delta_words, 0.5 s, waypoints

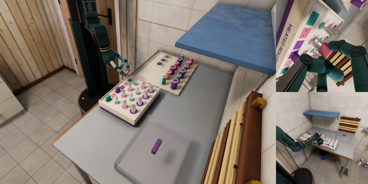R -60 508 699, 69 59 -42, 53 -81 -27, 33, tips 0 29 106, 19 11 153, -20 12 153. Base. Camera 1468, 3 68 73, 100 -4 0

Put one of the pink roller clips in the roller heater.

R left 5 down 20 near 5 tipaway 2 cw 2 tipright 1 close 15t500500499i488493495m511493495
